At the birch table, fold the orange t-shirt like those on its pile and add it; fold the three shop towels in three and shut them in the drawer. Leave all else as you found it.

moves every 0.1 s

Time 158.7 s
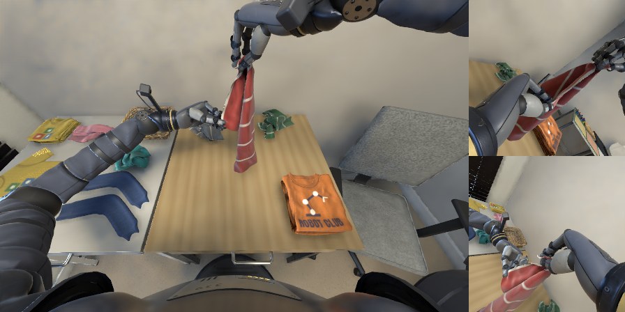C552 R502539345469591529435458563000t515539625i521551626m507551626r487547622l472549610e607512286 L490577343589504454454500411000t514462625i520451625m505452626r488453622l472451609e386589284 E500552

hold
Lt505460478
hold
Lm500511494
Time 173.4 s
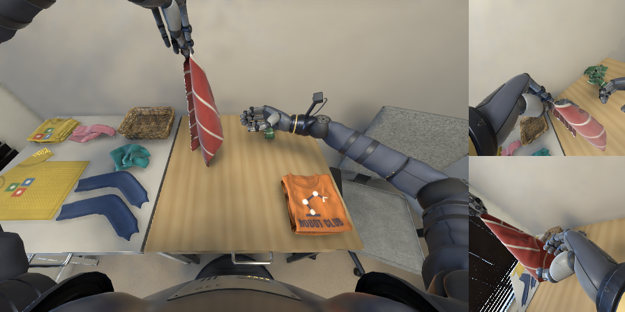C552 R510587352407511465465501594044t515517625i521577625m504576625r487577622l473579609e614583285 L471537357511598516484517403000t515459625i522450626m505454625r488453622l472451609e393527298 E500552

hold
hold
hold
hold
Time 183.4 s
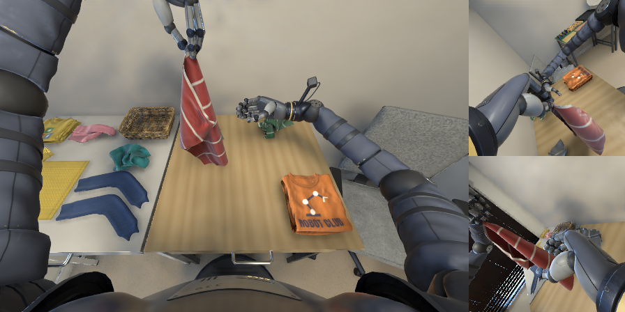C552 R508583357416507447446500584044t515517625i521577625m504576625r487577622l473579609e601589293 L475536350517598490402518507000t516458624i522450626m505453625r488453622l472451609e405538309 E500552

hold
hold
L500499500500501500500
hold
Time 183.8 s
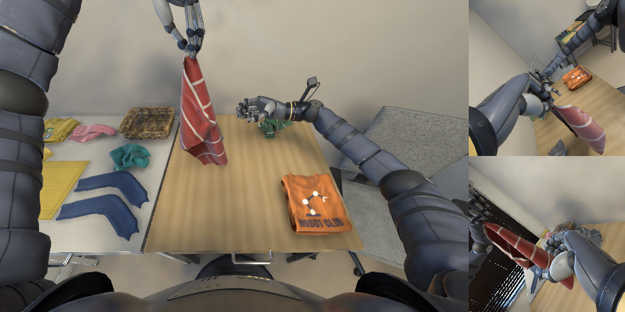C552 R508583357416507447446500584044t515517625i521577625m504576625r487577622l473579609e601589293 L475535350517598490402518508000t516458624i522450626m505453625r488453622l472451609e405538309 E500552

hold
hold
L500500499
hold
hold
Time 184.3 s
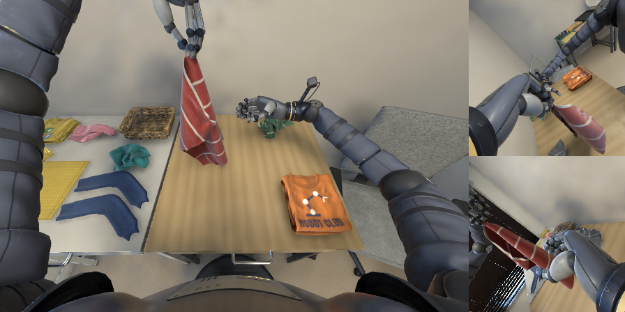C552 R508583357416507447446500584044t515517625i521577625m504576625r487577622l473579609e601589293 L475535350517598490402518508000t516458624i522450626m505453626r488453622l472451609e405538309 E500552

hold
hold
hold
hold
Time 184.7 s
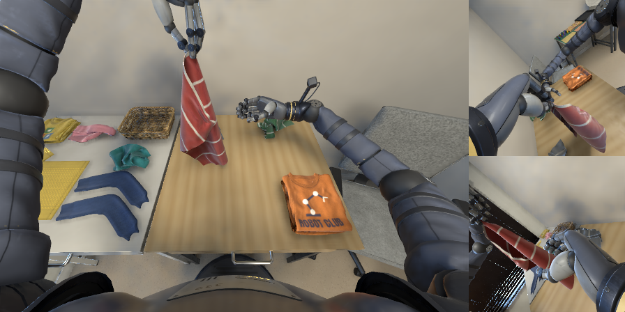C552 R508583357416507447446500584044t515517625i521577625m504576625r487577622l473579609e601589293 L475535350517598490402518508000t516458624i522450626m505453626r488453622l472451609e405538309 E500552

R498497497500501499500t500504500i500498501m500497500r500497500l500498500
R496494493501503498500t500505500i500496501m500495500r500495500l500495500
R494491490501505498500i500495500
R492488487501507497500t500505499i500498499m500499499
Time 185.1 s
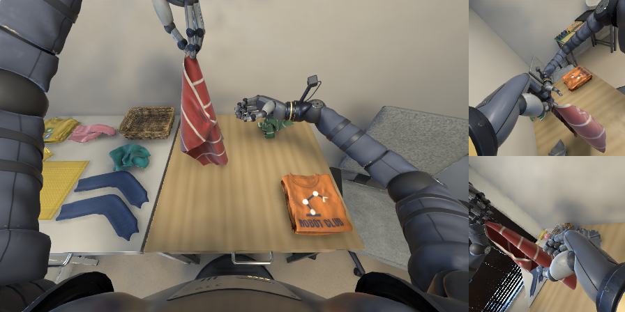C552 R505580354413510451451500587035t515522625i521572626m504572625r487572622l473574609e604588292 L475535350517598490402518508000t516458624i522450626m505453626r488453622l472451609e405538309 E500552

R491487486502507496500t500501500i500498500m500499500
R491487486502507496500i500499500
R490488486502508496500
R489488486502509496500
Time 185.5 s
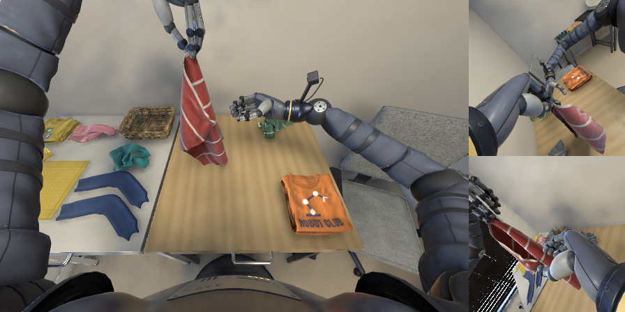C552 R501575348409517463462500593033t515523625i521571625m504571625r487572622l473574609e611581289 L475535350517598490402518508000t516458624i522450626m505453626r488453622l472451609e405538309 E500552

R489488486502510495500e516459501
R489488488502510495500e513447505
R490491492501508496500e507450506
R492495493500505498500e502460505
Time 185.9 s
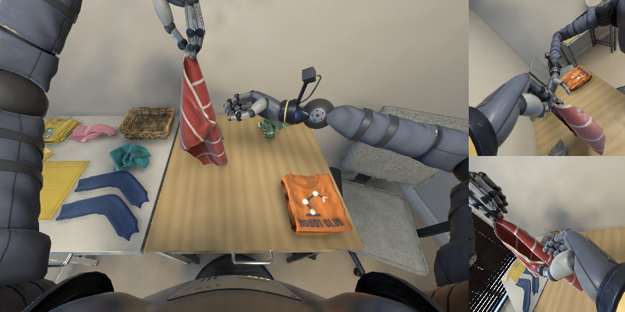C552 R496571344406523476475500597033t515523625i521571625m504571625r487572622l473574609e616561291 L475536350517598490402518508000t516458624i522450626m505453626r488453622l472451609e405538309 E500552

R489496489500500498500e497495504
R491496492501501498500e495537499
R494496500500507498500e492546498
R491494500500509497500e488531503
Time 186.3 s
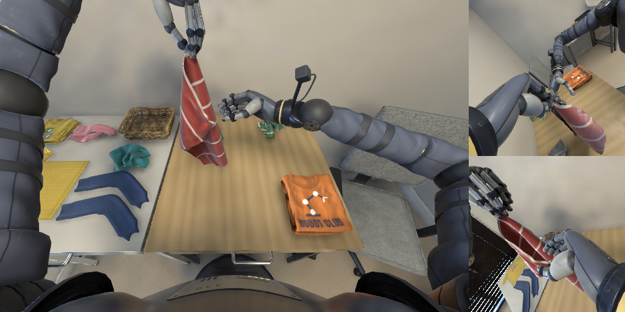C552 R492569342405526481481501598033t515523625i521571625m504571625r487572622l473574609e614569291 L475536350517598490402518508000t516458624i522450626m505453626r488453622l472451609e405538309 E500552

R484493496501507497500e485519509
R480495496501506498500e482515512
R480498497501504498500
R481501497
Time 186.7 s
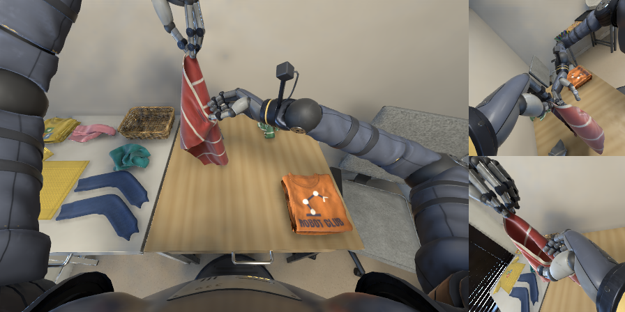C552 R484567340405530488488500599033t515523625i521571625m504571625r487572622l473574609e607576296 L475535350517598490402518508000t516458624i522450626m505453626r488453622l472451609e406538309 E500552

R484502498500500499500
R488502499
R492502499
hold
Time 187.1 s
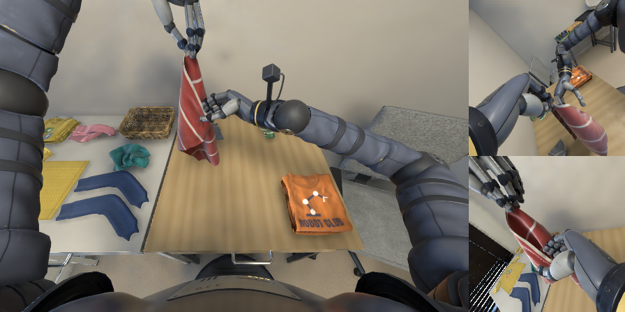C552 R479568340406531488488500599033t515523625i521571625m504571625r487572622l473574609e601578299 L475535350517598490402518508000t516458624i522450626m505453626r488453622l472451609e406538309 E500552

hold
hold
hold
hold
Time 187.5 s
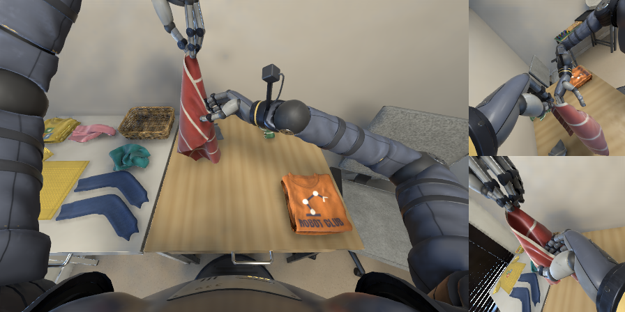C552 R479568340406531488488500599033t515523625i521571625m504571625r487572622l473574609e601578299 L475535350517598490402518508000t516458624i522450626m505453626r488453622l472451609e405538309 E500552

hold
hold
hold
hold
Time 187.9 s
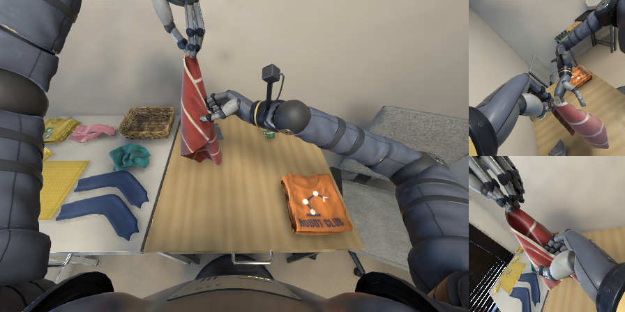C552 R479568340406531488488500599033t515523625i521571625m504571625r487572622l473574609e601578299 L475535350517598490402518508000t516458624i522450626m505453626r488453622l472451609e406538309 E500552

hold
hold
hold
hold
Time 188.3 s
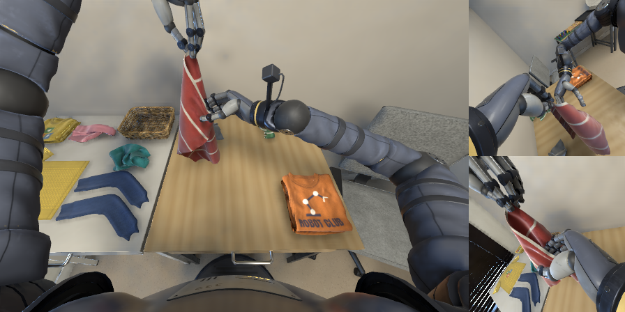C552 R479568340406531488488500599033t515523625i521571625m504571625r487572622l473574609e601578299 L475535350517598490402518508000t516458624i522450626m505453626r488453622l472451609e406538309 E500552

hold
hold
hold
hold
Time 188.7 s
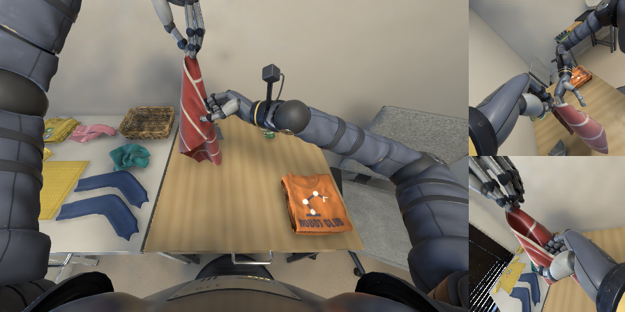C552 R479568340406531488488500599033t515523625i521571625m504571625r487572622l473574609e601578299 L475535350517598490402518508000t516458624i522450626m505453626r488453622l472451609e406538309 E500552

hold
hold
hold
hold
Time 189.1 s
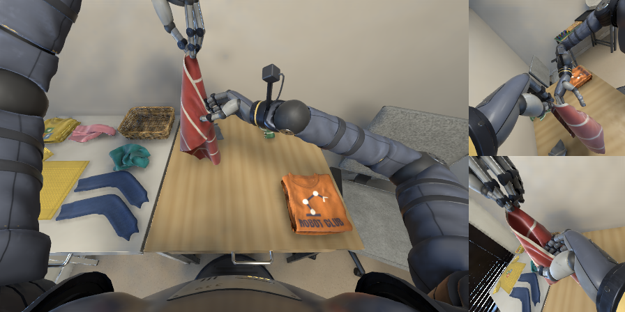C552 R479568340406531488488500599033t515523625i521571625m504571625r487572622l473574609e601578299 L475535350517598490402518508000t516458624i522450626m505453626r488453622l472451609e406538309 E500552

hold
hold
hold
hold
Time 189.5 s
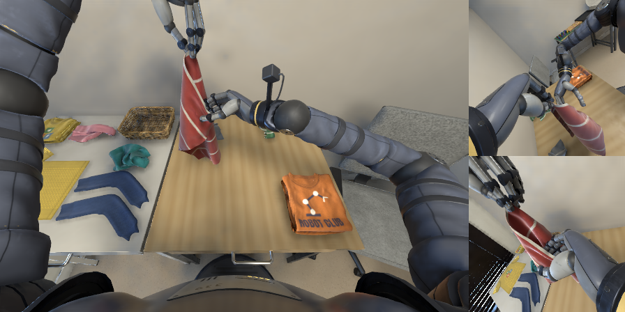C552 R479568340406531488488500599033t515523625i521571625m504571625r487572622l473574609e601578299 L475535350517598490402518508000t516458624i522450626m505453626r488453622l472451609e406538309 E500552

hold
hold
hold
hold
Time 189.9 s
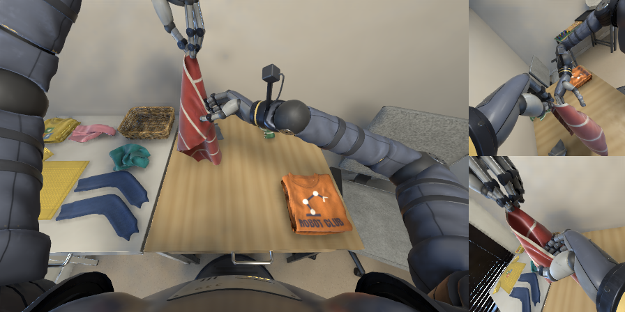C552 R479568340406531488488500599033t515523625i521571625m504571625r487572622l473574609e601578299 L475535350517598490402518508000t516458624i522450626m505453626r488453622l472451609e406538309 E500552

hold
hold
hold
hold
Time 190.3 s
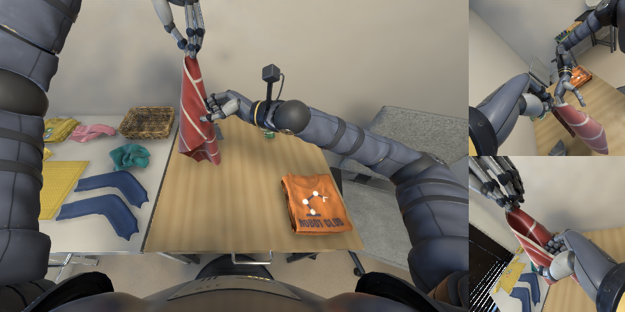C552 R479568340406531488488500599033t515523625i521571625m504571625r487572622l473574609e601578299 L475535350517598490402518508000t516458624i522450626m505453626r488453622l472451609e406538309 E500552

hold
hold
hold
hold
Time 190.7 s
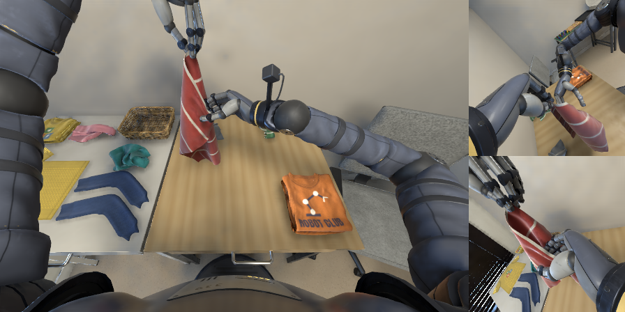C552 R479568340406531488488500599033t515523625i521571625m504571625r487572622l473574609e601578299 L475535350517598490402518508000t516458624i522450626m505453626r488453622l472451609e406538309 E500552

hold
hold
hold
hold
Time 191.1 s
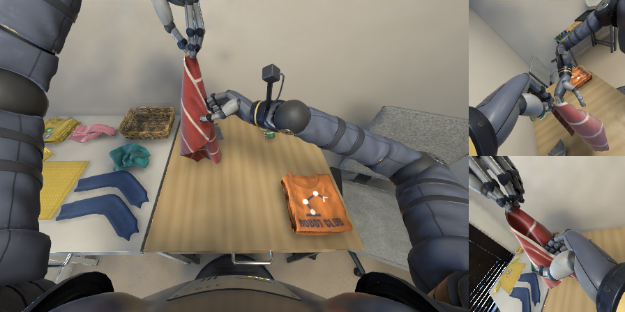C552 R479568340406531488488500599033t515523625i521571625m504571625r487572622l473574609e601578299 L475535350517598490402518508000t516458624i522450626m505453626r488453622l472451609e406538309 E500552

hold
hold
hold
hold
hold
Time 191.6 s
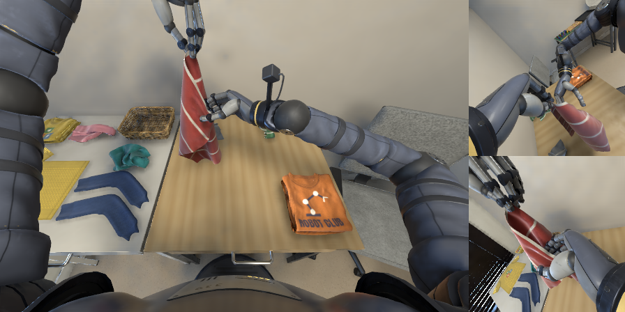C552 R479568340406531488488500599033t515523625i521571625m504571625r487572622l473574609e601578299 L475535350517598490402518508000t516458624i522450626m505453626r488453622l472451609e406538309 E500552

hold
hold
hold
hold
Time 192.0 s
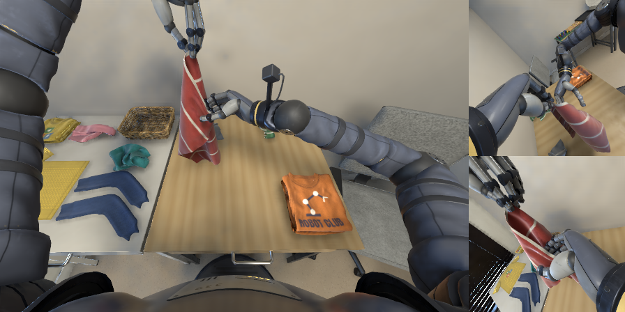C552 R479568340406531488488500599033t515523625i521571625m504571625r487572622l473574609e601578299 L475535350517598490402518508000t516458624i522450626m505453626r488453622l472451609e406538309 E500552

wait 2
R500503500
R501506500
R502509500500499500500
R503511500500498500500
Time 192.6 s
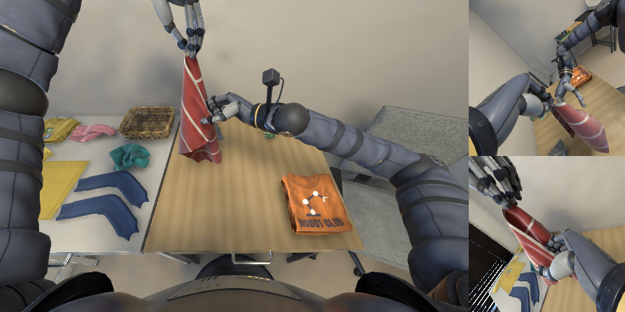C552 R480571340406531488487500599033t515523625i521571625m504571625r487572622l473574609e602580298 L475535350517598490402518508000t516458624i522450626m505453626r488453622l472451609e406538309 E500552

R504512500500498500500
R504512500500498500500
R504513501500498500500
R504512501500498500500
